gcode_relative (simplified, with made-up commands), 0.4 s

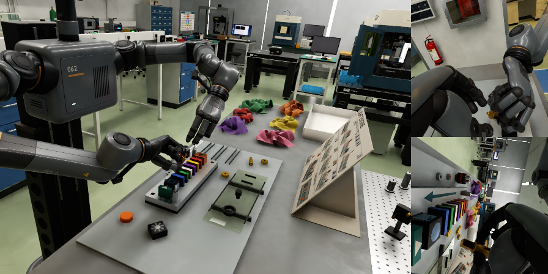R 527 -48 134, 72 48 -50, -47 87 15, 3, tips 17 32 108, 25 58 109, 6 45 64, -14 43 57. L 534 -9 208, -31 -26 -91, -46 88 -10, 27, tips 17 -25 124, 25 -68 125, 6 -68 124, -13 -41 67. Base. Camera 888 -691 545, -38 83 -40, 89 44 7

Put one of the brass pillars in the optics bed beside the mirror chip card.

T1 G91 G1 X-8.9 Y9.1 Z-0.5 A2.6 B-4.0 C7.3 S0.5
T2 G91 G1 X-4.3 Y-15.8 Z-15.0 A-0.5 B0.4 C0.5 S26.4
